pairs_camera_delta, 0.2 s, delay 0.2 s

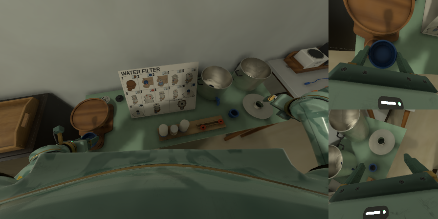R 505 -8 518, 42 -2 91, 72 62 -32, 110. L -378 149 587, -3 -6 100, 99 -10 2, 75. Base. Head -1 63. Camera 707, 0 -45 -89

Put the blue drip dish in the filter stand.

R: position x=+0 y=+0 z=+0 | L: position x=-25 y=+26 z=+53 rotation rx=+1.1 ry=-2.5 rz=-1.9 grip=-10 | base forward=+0 left=+0 turn_left=+0.0
